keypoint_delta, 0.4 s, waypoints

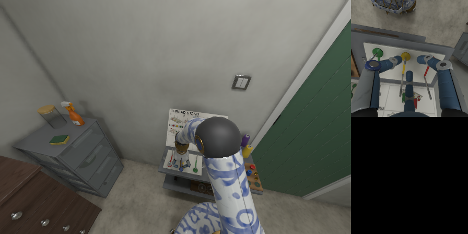R 33 703 373, 0 100 0, -84 0 54, 37, tips 0 -27 146, 23 13 146, -23 13 146. Base. Camera 784, 0 65 76, 100 0 0

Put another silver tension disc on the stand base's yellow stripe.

R612500477484499477518500521t500500500i501500500m500500500 B500500500
